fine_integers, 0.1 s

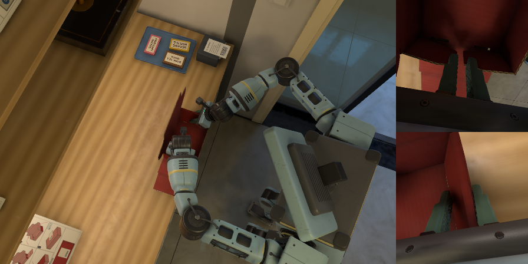R 609 -154 39, 56 9 -82, 15 -99 0, 30. L 565 57 75, 1 0 -100, -99 -15 -1, 13. Base. Camera 392 440 1591, 10 -33 -94, -88 -47 7
60936,-15439,3885,-29447,-2278,-9211,2965,56498,5715,7460,-23793,20475,-93,1288,0,0,0

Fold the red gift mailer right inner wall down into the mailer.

60992,-15711,3272,-29379,-2291,-9503,0,56533,5709,7432,-23794,20484,-85,1286,-12,4,2
